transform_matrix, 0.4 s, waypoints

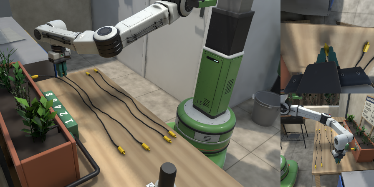R 772 -313 47, 0 0 -100, -97 -23 0, 12. Base. Camera 1110 761 613, -52 -67 -53, -80 59 5
matrix: 0.233 -0.972 0.003 0.772 -0.972 -0.233 -0.002 -0.313 0.002 -0.002 -1.000 0.047; gripper: 0.012
base: 0.000 0.000 0.000

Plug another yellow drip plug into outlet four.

matrix: 0.631 -0.776 0.000 0.779 -0.776 -0.631 -0.001 -0.247 0.001 0.001 -1.000 0.135; gripper: 0.000
